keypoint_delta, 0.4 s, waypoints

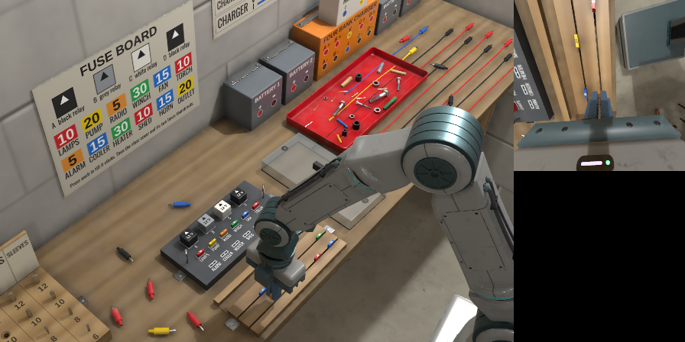R 46 1100 719, -1 100 0, 75 1 -66, 4. Base. Camera 1150, 1 72 69, 100 -1 0

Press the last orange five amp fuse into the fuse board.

R411489562504500497497500503
